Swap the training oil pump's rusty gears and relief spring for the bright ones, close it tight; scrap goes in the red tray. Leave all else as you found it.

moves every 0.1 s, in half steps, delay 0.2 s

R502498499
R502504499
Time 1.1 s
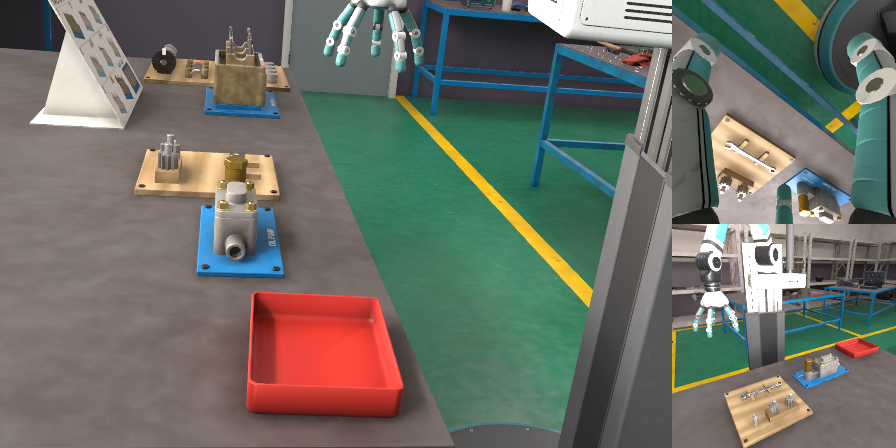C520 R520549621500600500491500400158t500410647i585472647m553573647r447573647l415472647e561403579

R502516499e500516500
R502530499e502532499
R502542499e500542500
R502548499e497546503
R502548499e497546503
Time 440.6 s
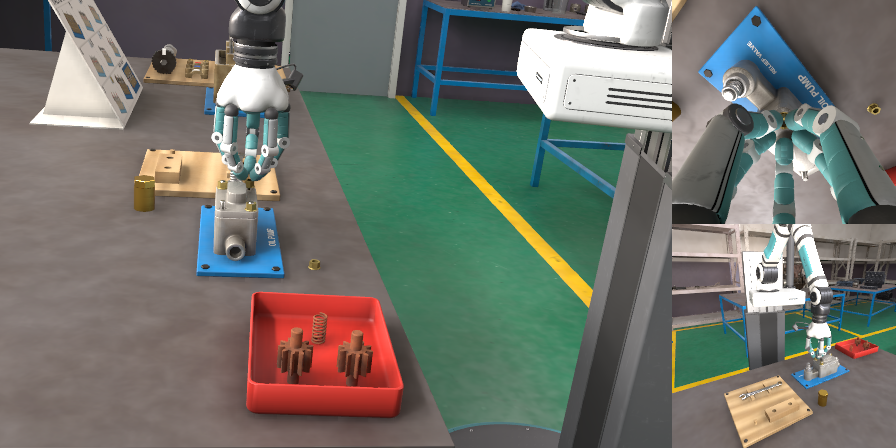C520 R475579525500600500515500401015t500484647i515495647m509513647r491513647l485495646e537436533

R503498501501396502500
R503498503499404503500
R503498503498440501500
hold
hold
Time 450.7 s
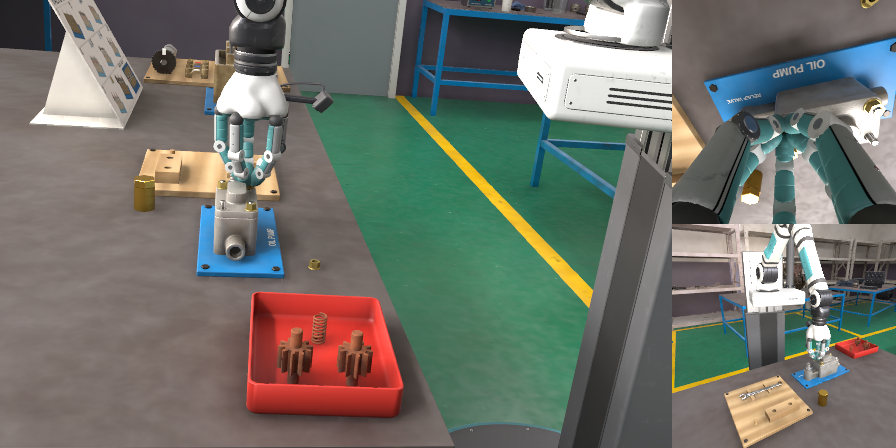C520 R475582526500600500410500457004t500490647i510496647m507508646r494509646l490497645e535437533

R503506501498604501500
R503506501500604500500
R503506501500604500500
R503506501500604500500
R503506501500604500500
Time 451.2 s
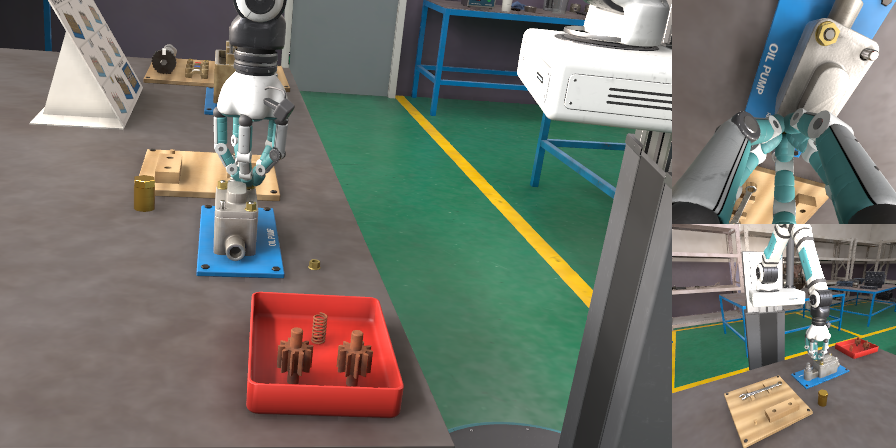C520 R475582526500600500413500550005t500490647i510496646m506508646r494509646l490497645e535437533

R503506501500604500500
R503506501500604500500t500501500i501500501m498498501r499501501l501500502
R503506503500604500500m500501501l503500502
R503506503500604500500l503500501
R503506501500604500500t500504498i497501498m497497498r500497499l504500499
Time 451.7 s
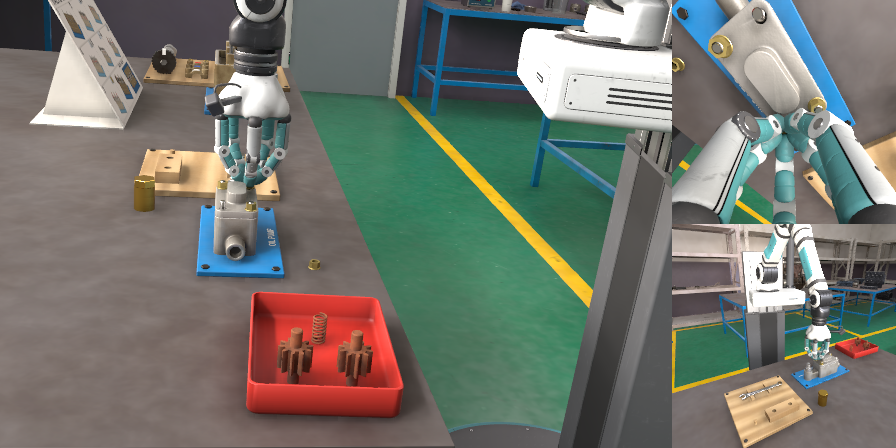C520 R475582526500600500492500600006t500489647i511496647m507509647r494510646l490498646e535437533

R503506501500604500500t500508496i490503495m493491494r505492495l509502494
R503506501500604500500
R503506501500604500500i491503495
R504506500500590500500
R504506500500552500500
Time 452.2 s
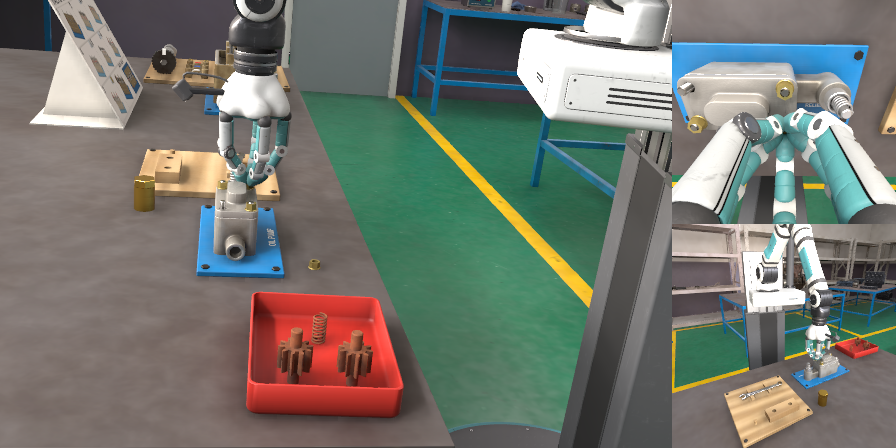C520 R475582526500600500578500563005t500490647i510496647m507508647r494510646l491498646e535437533

hold
hold
R504494500m494493496r503494496l507501496
R504484500500494500500t500503498i497501498m497497498r502497498l503501498
R503484501498458501500t500499500i501500500m501501500r499501500l499500500
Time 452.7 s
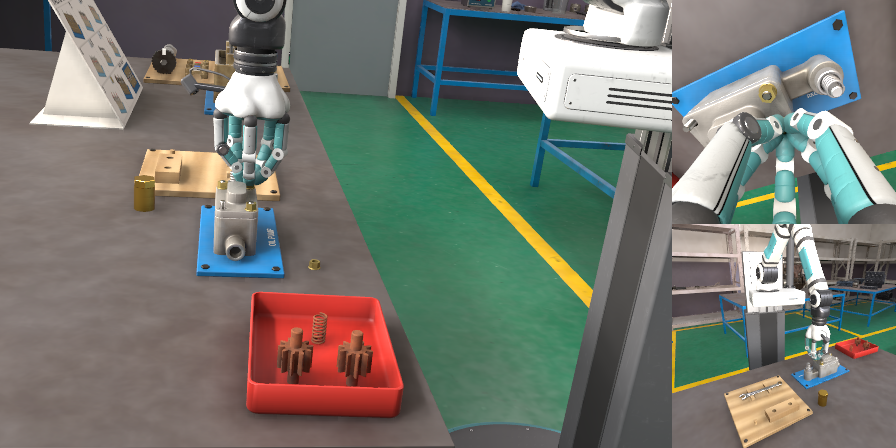C520 R475581526500600500594500535005t500490647i510496647m507508647r494510646l491498646e535437533

R503490503498418501500t500496500i504499500m503504500r497503500l496498500
R503498503500400500500t500494500i505499500m503505500r496504500l495497500
R501500502500398500500t500496499i503499499r497502500
R501500502500398500500m501502500r499501500
R502498504500398500500
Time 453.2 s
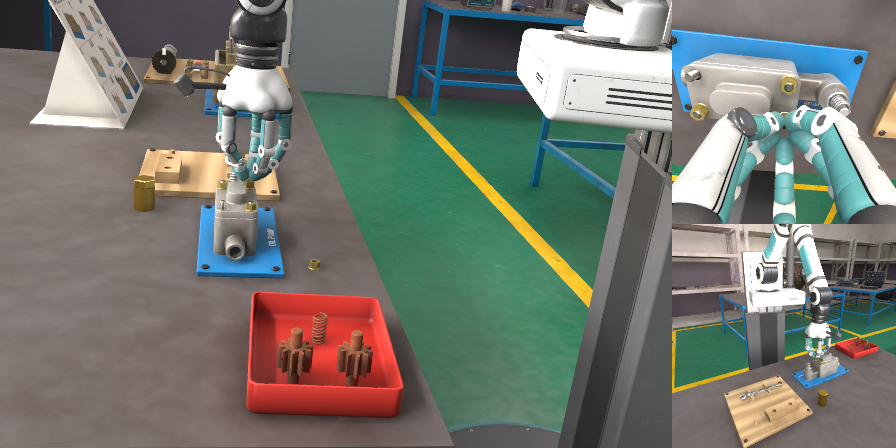C520 R475579526500600500557500582014t500486647i514495647m509512647r491513646l487496646e537436533

R501498502500396500500l499500500
R501498502498396501500
R503498501498398501500
R503498501500398500500
R501498502501398502500
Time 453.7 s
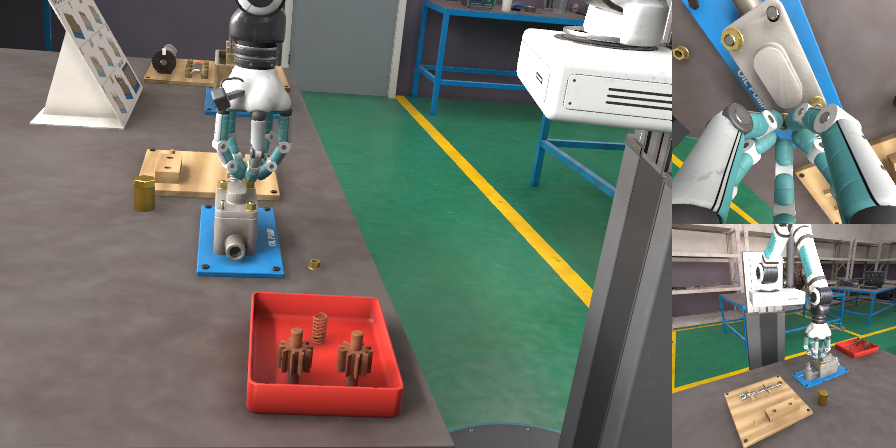C520 R475580526500600500464500593016t500484646i515495646m509513647r490513646l485495647e537436533

R501500502500398500500
R501500502500396500500
R503498501500396500500
R503498501500398500500
R503498501500398500500
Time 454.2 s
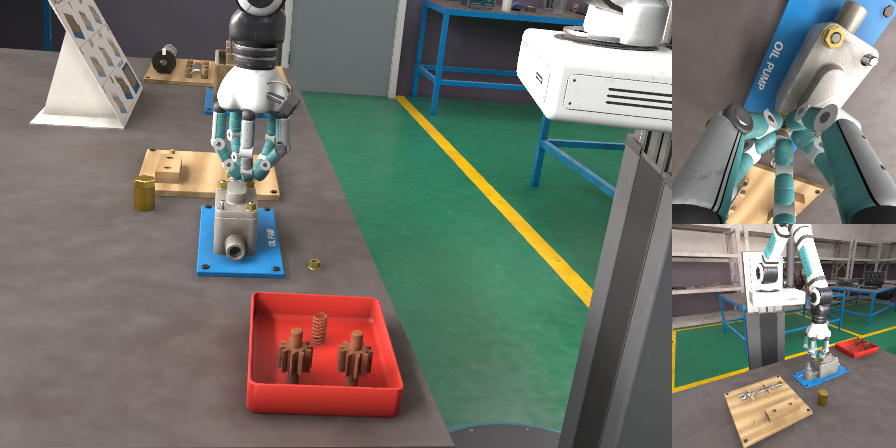C520 R475580526500600500403500523016t500484646i515495646m509513647r490513646l485495647e537436533

R501498502500398500500
R501498502500396500500
R502498499500396500500
R502498499500398500500
R503498501500398500500
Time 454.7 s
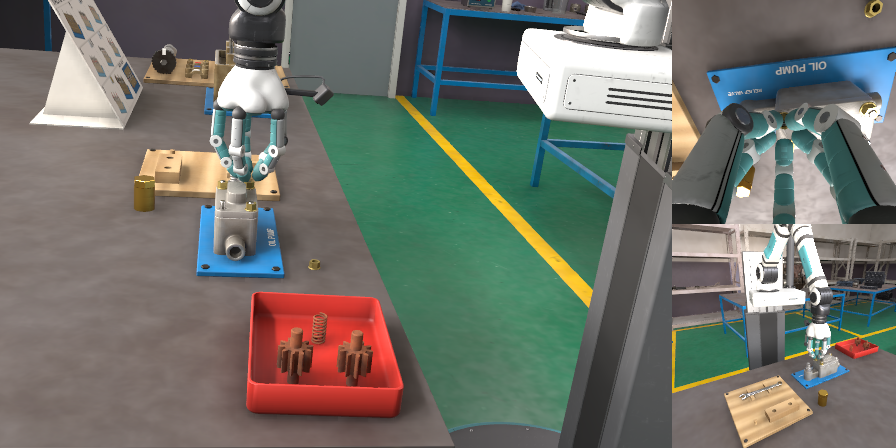C520 R475580526500600500426500433016t500484646i515495646m509513647r490513646l485495647e537436533

R503500501500398500500
R503500501500398500500
R503498501498396501500
R503498501498396501500
R503498503501398502500
